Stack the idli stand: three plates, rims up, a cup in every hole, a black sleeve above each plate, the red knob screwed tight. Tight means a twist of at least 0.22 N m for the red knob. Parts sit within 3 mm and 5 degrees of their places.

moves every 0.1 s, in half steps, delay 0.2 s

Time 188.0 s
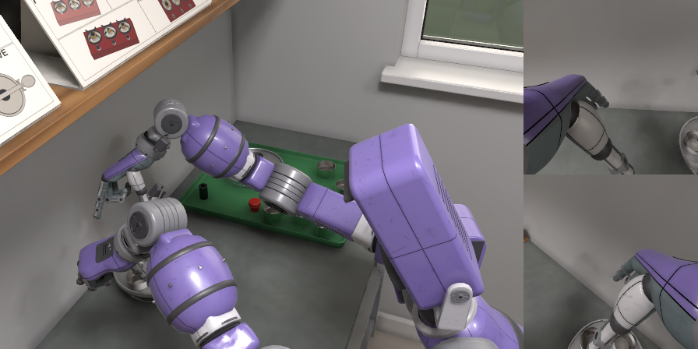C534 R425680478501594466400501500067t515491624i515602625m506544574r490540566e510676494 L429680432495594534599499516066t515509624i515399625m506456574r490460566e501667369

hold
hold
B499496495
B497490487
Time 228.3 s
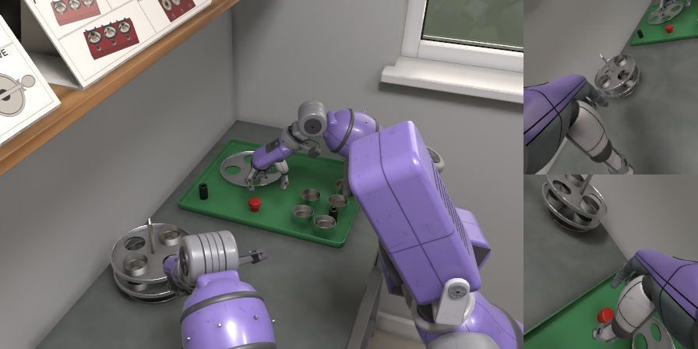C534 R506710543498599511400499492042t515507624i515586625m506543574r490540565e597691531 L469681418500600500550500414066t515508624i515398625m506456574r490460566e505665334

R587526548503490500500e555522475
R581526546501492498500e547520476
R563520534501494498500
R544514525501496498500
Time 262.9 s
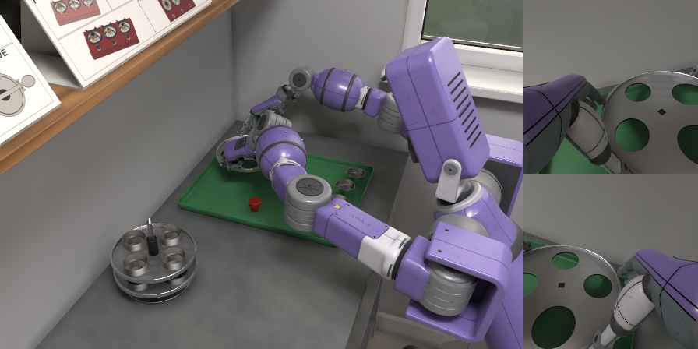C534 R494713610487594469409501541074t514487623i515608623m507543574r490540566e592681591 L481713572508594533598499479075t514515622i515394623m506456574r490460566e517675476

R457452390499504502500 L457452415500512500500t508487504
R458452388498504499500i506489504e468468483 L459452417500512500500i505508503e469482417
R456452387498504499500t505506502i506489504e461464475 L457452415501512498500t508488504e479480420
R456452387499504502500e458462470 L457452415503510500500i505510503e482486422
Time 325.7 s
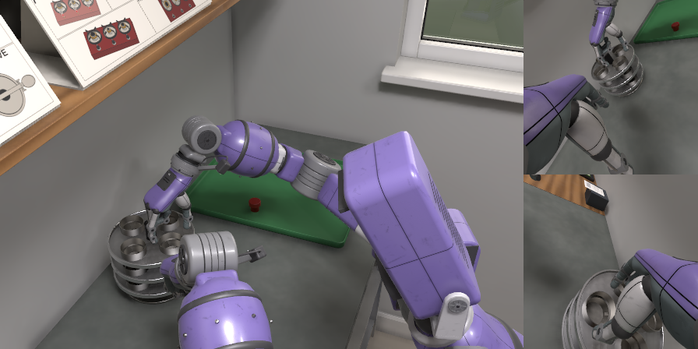C534 R449697481501600500420500440043t515507624i515586626m506544574r490540566e529683515 L468681418500600500554500416065t515508624i515400626m506456574r490460566e503663333

R500514500t500511500i500489500
Rt500498500i500499500
Rt501502499i501496499m500500499r500500499
Rt500507499i501492499m500500497r500500497
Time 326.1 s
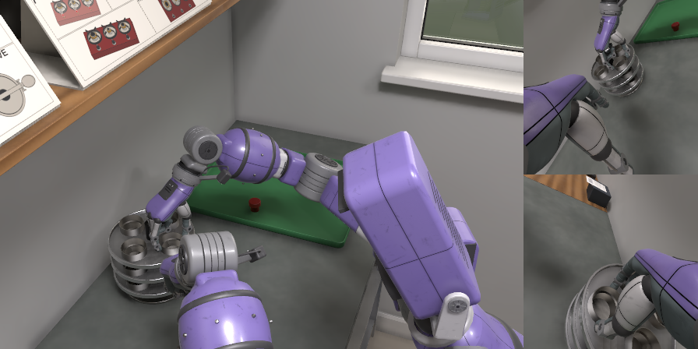C534 R449701481501600500420500440032t515514625i515579626m506544574r490540566e530684515 L468681418500600500554500416065t515508624i515400626m506456574r490460566e503663333

Rt501511499i501490499
Rm500500497r500500497
Rt501513499i501488499m500500497r500500497
Ri501487498m500500497
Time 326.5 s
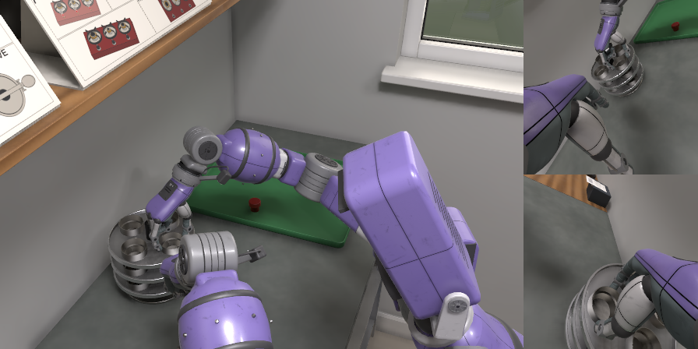C534 R449701481501600500420500440032t515514624i515578625m506544572r490540563e530684515 L468681418500600500554500416065t515508624i515400626m506456574r490460566e503663333

R500498500m500500497r500500497
R500486500m500500497r500501497
R500472500
R500460500t500512498m500500497r500501497
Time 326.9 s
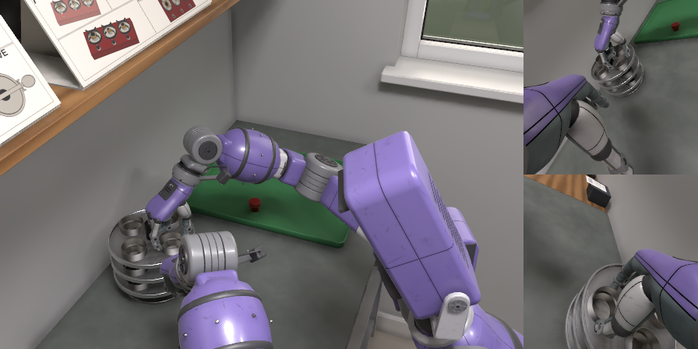C534 R449701481501600500420500440031t515514624i515578625m506544568r490540560e530684515 L468681418500600500554500416065t515508624i515400626m506456574r490460566e503663333

R498458499
R498462499m500500497r500501498
R498470496e492482494
R498482499
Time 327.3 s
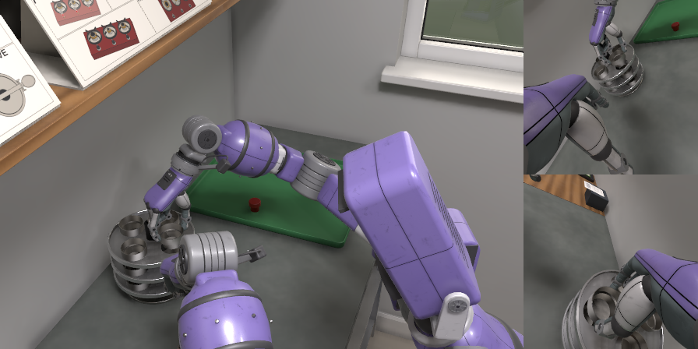C534 R448693481500600499420500440031t515514624i515577625m506544565r490542556e527681513 L468681418500600500554500416065t515508624i515400626m506456574r490460566e503663333

Rm500501499r500501500
R500500500
hold
R500504500
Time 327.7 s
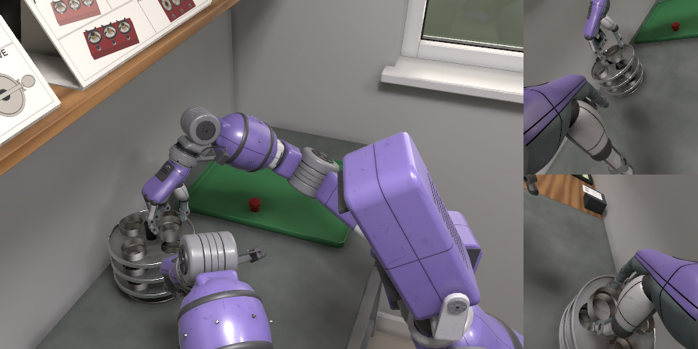C534 R448689481501600500420500440032t515514624i515577625m506545563r490543556e526679513 L468681418500600500554500416065t515508624i515400626m506456574r490460566e503663333

R500516500
R503530500
R503536500
R502534501
R500528500
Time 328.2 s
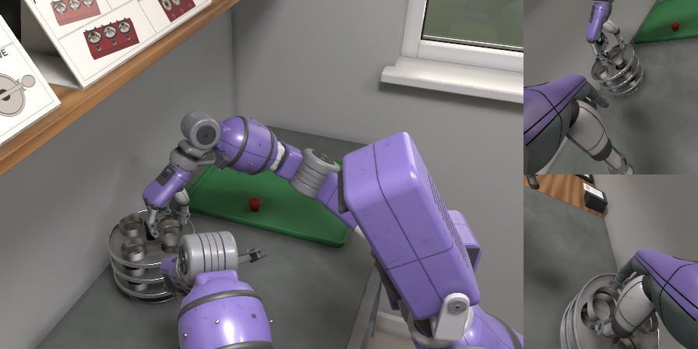C534 R448694481501600500420500440032t515514624i515577625m506545563r490543556e528681514 L468681418500600500554500416065t515508624i515400626m506456574r490460566e503663333

R500526500
R502518501
R502510504
R502502504
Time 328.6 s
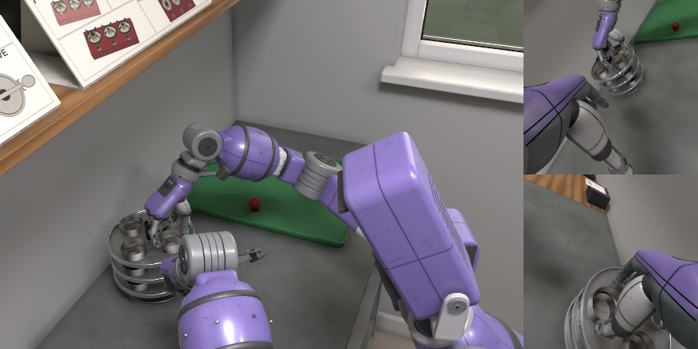C534 R449700481501600500420500440032t515514624i515577625m506545563r490543556e530684515 L468681418500600500554500416065t515508624i515400626m506456574r490460566e503663333

Rt500510499i501491499
R498502499t500503500i500497500
R497504498t500499500i500501500
Rt500499500i500501500
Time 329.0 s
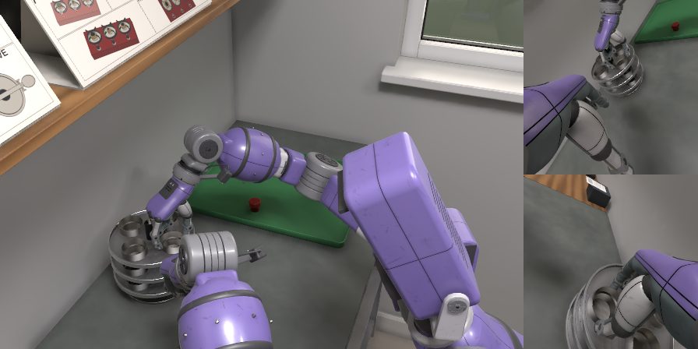C534 R449701481500600500420500440032t515514624i515578625m506545563r490543556e530684516 L468681418500600500554500416065t515508624i515400626m506456574r490460566e503663333

Rt500498500i500502500
Rt500498500i500502500
Rt500496500i500503500
Rt500498500i500503500m500499503r500499502
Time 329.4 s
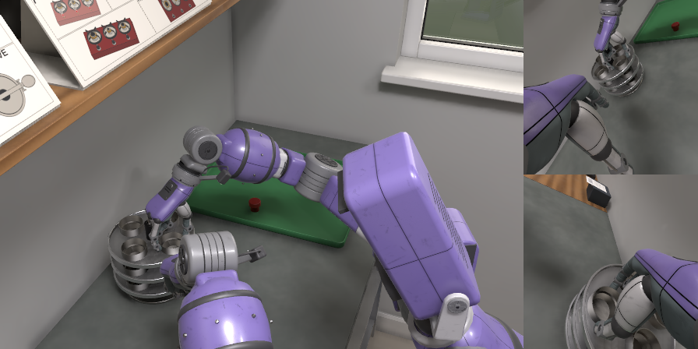C534 R449701481501600500420500440036t515511624i515580625m506545563r490543556e530684515 L468681418500600500554500416065t515508624i515400626m506456574r490460566e503663333

Rm500499507r500498506
R500498500m500499509r500497507
R500486500t500501500r500498506
R500470500m500500505r500499504
R501452498r500500503
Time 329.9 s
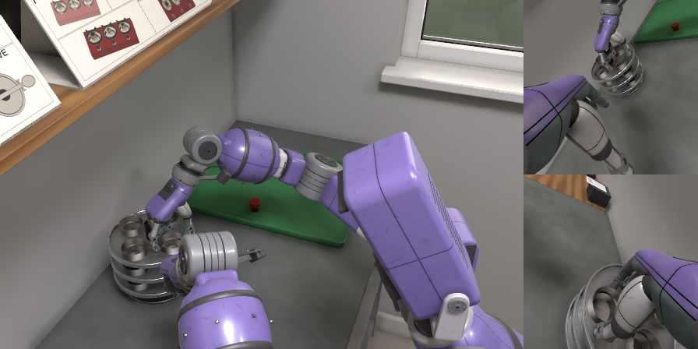C534 R448700481501600500420500440038t515510624i515583626m506543571r490540563e530684515 L468681418500600500554500416065t515508624i515400626m506456574r490460566e503663333

R501442498
R500452500
R500466500
R500484500
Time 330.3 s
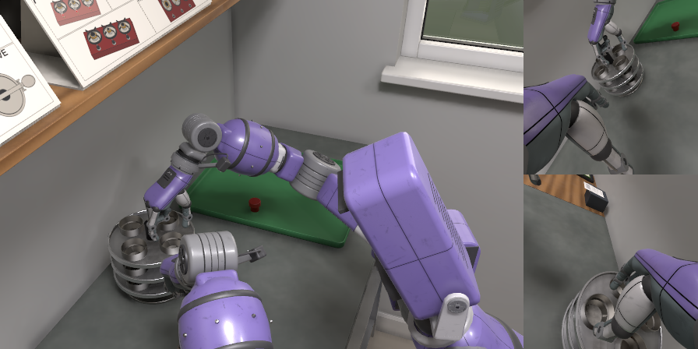C534 R449690481500600500420500440038t515510624i515583625m506543574r490540566e527680513 L468681418500600500554500416065t515508624i515400626m506456574r490460566e503663333

hold
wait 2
Rt500499500i500502500m500500501
Rt500495501i502507501m499501512
Rt500487501i505515501m499514535
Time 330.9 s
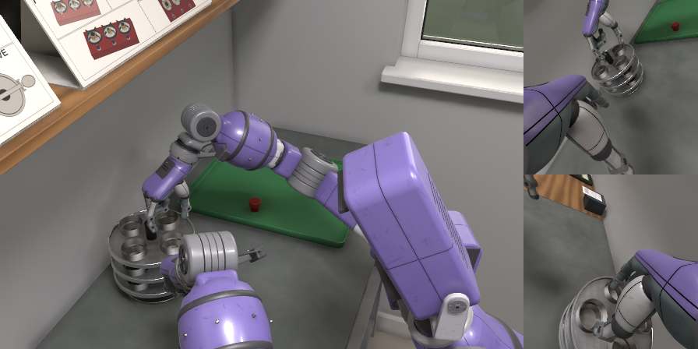C534 R449687481501600500420500440038t515510624i515583626m506543574r490540566e526679512 L468681418500600500554500416065t515508624i515400626m506456574r490460566e503663333

Rt500481499i506516499m499544547
Rt500483498i504514498m501558538
Ri505509498m501548517
Ri503505499m501526502
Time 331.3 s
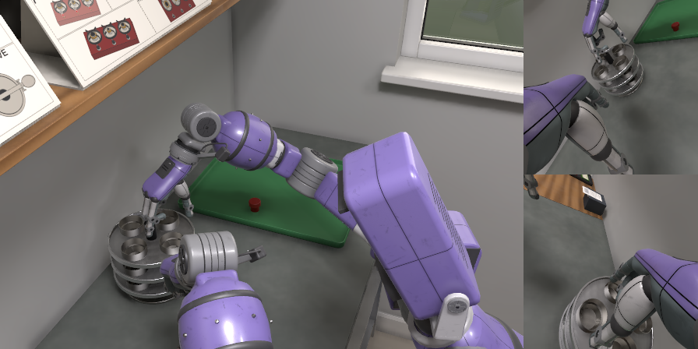C534 R449687481501600500420500440083t515492624i521601625m505580623r490540566e526679512 L468681418500600500554500416065t515508624i515400626m506456574r490460566e503663333

hold
hold
R512500517500502500500t500505501i500494501m500494500e517496514
R525502540500506500500t500510501i500489501m500488500
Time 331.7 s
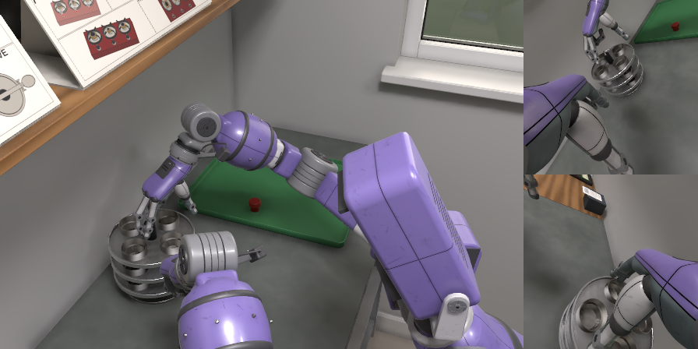C534 R449687481501600500420500440096t515488623i523606624m506606625r490540566e526679512 L468681418500600500554500416065t515508624i515400626m506456574r490460566e503663333

R540508562500508500500t500514501i500488501m500488500
R548516575500510500500t500513500i500489500m500488500
R553526585500512500500t500512500i500489500m500488500
R554534583500512500500t500513500i500490500m500488500
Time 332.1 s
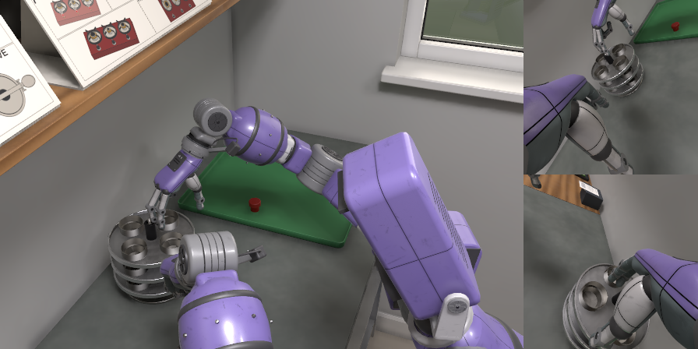C534 R456689493500600500417500444075t515502624i523592626m506593625r490540566e536680519 L468681418500600500554500416065t515508624i515400626m506456574r490460566e503663333

R554542583500512500500t500512500i500489500m500488500
R553544585500512500500t500505500i500496500m500495500
R553542582500512500500t500503500i500496500m500495500
R553542582500512500500t500499500i500499500m500499500
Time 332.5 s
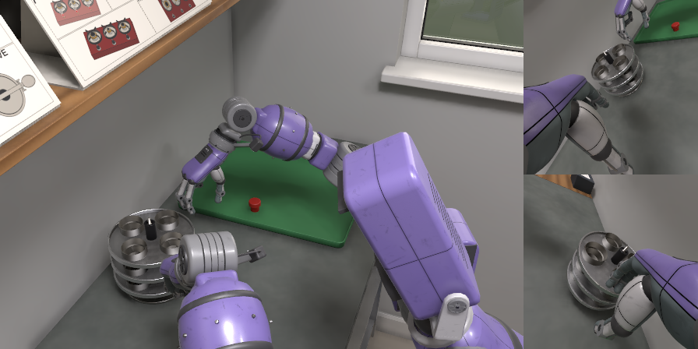C534 R467698512500600500412500452049t515515624i523580626m506579625r490540566e553683525 L468681418500600500554500416065t515508624i515400626m506456574r490460566e503663333

R553544585500512500500t500504499i500496499m500497499r500500499
R551544584501512498500t500501500i500498500m500499500r500500501
R553544585501512498500t500502500m500498500r501500500
R551542581500512500500t500506500i500497500m500497500r500500499
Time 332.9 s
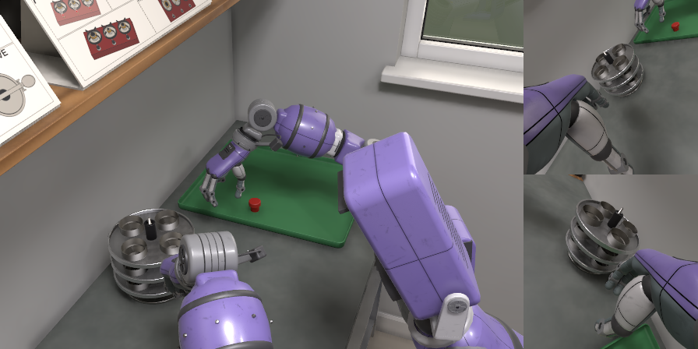C534 R479707530500600500408500460044t515517624i523577625m506576625r490540565e567682527 L468681418500600500554500416065t515508624i515400626m506456574r490460566e503663333

R552542579502512501500t500501500i500499500m501500500r501500500e543498501
R549540574502512501500t500499500r500500501e537504498
R537530557500508500500m500502500r500500501
R523520538501506498500
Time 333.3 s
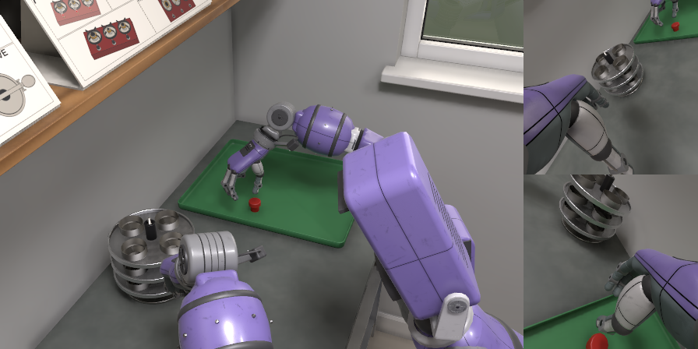C534 R490717548499600500405499469042t515518624i523576626m507576625r491540566e577681527 L468681418500600500554500416065t515508624i515400626m506456574r490460566e503663333

R512510520
hold
R500500500
hold
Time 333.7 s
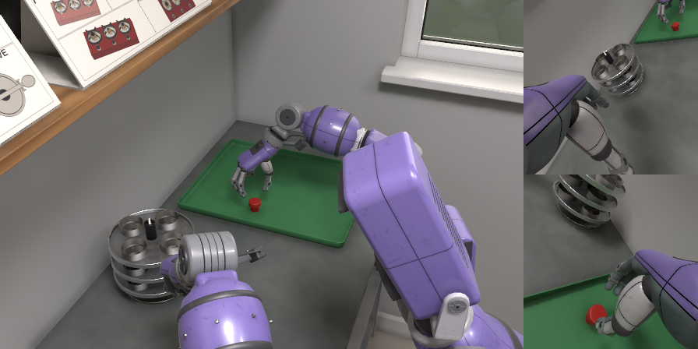C534 R493719552500600501404500471044t515517624i523576626m506576625r490540566e578681527 L468681418500600500554500416065t515508624i515400626m506456574r490460566e503663333

R500502500
R502514504
R504528508497500500500
R502536507
R500536503t500503500i500497500m500497500
R500532500t500508500i500491500m500492500
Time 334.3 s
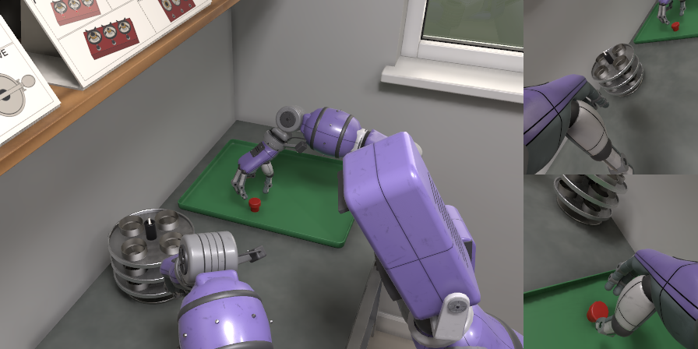C534 R493722553500600499404500471044t515517624i523576626m506576625r490540566e579682527 L468681418500600500554500416065t515508624i515400626m506456574r490460566e503663333

R500526500t500506500i500494500m500494500
R500514500t500505499i500498499m500498499r500500499
Rt500500501i500498500m500498500r499500500
R500500500t500503500i500495500m500496500r499500500
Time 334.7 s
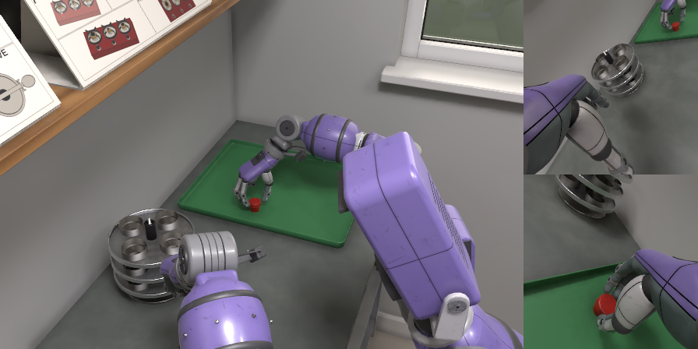C534 R493729553500600499404500471031t515523624i523569626m506570625r490540566e579682527 L468681418500600500554500416065t515508624i515400626m506456574r490460566e503663333

Ri500496500
Rt500502500i500499500m500496500r501500500
Rt500506498i500498499m500499499
Rt501512498i500496499m500497499r501500497
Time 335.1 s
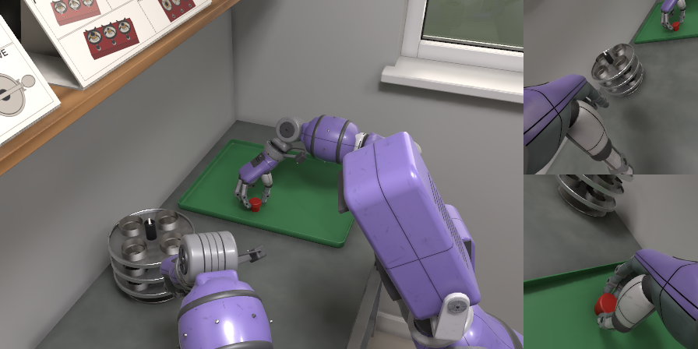C534 R493729553500600499404500471028t515524625i524567625m506567625r490540566e579682527 L468681418500600500554500416065t515508624i515400626m506456574r490460566e503663333

Rt501514497i499494499m500496498r500500497
R500496500t501510498i499495499m500496499r500500497
R500478500t501510498i499494499m500495499r500500497
R498454499m500495498r500500497
